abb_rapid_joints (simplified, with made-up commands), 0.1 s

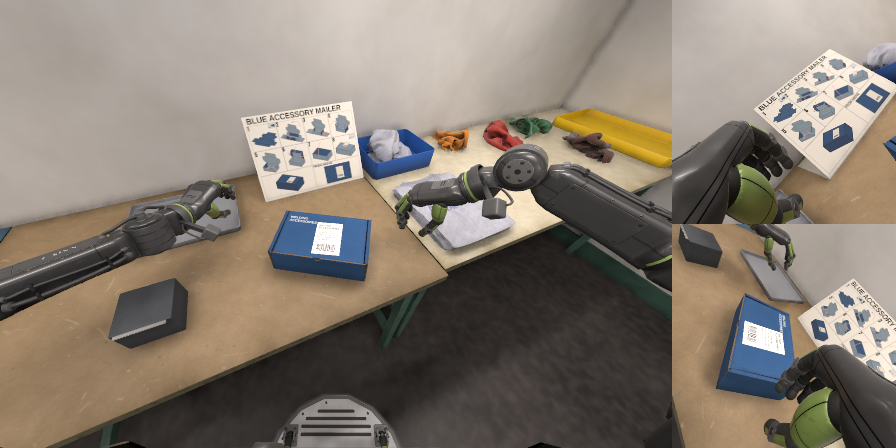R joints 71 60 -64 108 98 -61 -16, 464 -177 198, 1 11 -99, 50 86 10, 30, tips 15 24 125, 21 69 126, 4 69 125, -12 70 122, -27 71 109. L joints 62 71 -78 110 3 -29 81, 579 295 167, 58 -10 -81, -79 14 -59, 28, tips 15 -25 124, 21 -68 125, 3 -68 125, -12 -69 121, -27 -71 109. Torso joints 415. Base. Head 0 46. Camera 102 0 585, 69 0 -72, 0 -100 0
T_ROB_R: MoveAbsJ [71.2,60.2,-64.4,108.2,97.7,-61.0,-16.2], v10, fine, tool0;
T_ROB_R: g_MoveTo 30.0;
T_ROB_R: Set_thumb [15.3,24.1,124.7];
T_ROB_R: Set_index [21.0,69.2,125.7];
T_ROB_R: Set_middle [4.1,69.1,125.1];
T_ROB_R: Set_ring [-12.3,70.0,121.6];
T_ROB_R: Set_little [-27.1,71.3,109.0];
T_ROB_L: MoveAbsJ [62.3,70.8,-78.0,110.1,2.5,-29.4,80.9], v10, fine, tool0;
T_ROB_L: g_MoveTo 28.0;
T_ROB_L: Set_thumb [15.1,-25.3,123.8];
T_ROB_L: Set_index [21.4,-68.3,125.0];
T_ROB_L: Set_middle [3.5,-68.4,125.4];
T_ROB_L: Set_ring [-12.5,-68.9,121.3];
T_ROB_L: Set_little [-27.3,-70.9,109.3];
Set_torso [415.2];
Set_base [0.0,0.0,0.0];
Set_head [0.1,46.1];

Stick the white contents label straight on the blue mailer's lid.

T_ROB_R: MoveAbsJ [71.2,60.0,-64.4,108.0,97.6,-61.4,-16.4], v10, fine, tool0;
T_ROB_R: g_MoveTo 30.5;
T_ROB_R: Set_thumb [15.4,24.0,124.8];
T_ROB_R: Set_index [20.9,69.2,125.7];
T_ROB_R: Set_middle [4.1,69.2,125.0];
T_ROB_R: Set_ring [-12.3,70.0,121.5];
T_ROB_R: Set_little [-28.0,70.6,108.9];
T_ROB_L: MoveAbsJ [62.3,70.7,-78.1,110.0,2.6,-29.5,80.9], v10, fine, tool0;
T_ROB_L: g_MoveTo 28.2;
T_ROB_L: Set_thumb [15.2,-25.2,123.9];
T_ROB_L: Set_index [21.3,-67.5,124.8];
T_ROB_L: Set_middle [3.5,-68.5,125.4];
T_ROB_L: Set_ring [-12.5,-68.3,121.5];
T_ROB_L: Set_little [-27.5,-70.4,109.4];
Set_base [-0.1,-0.1,0.0];
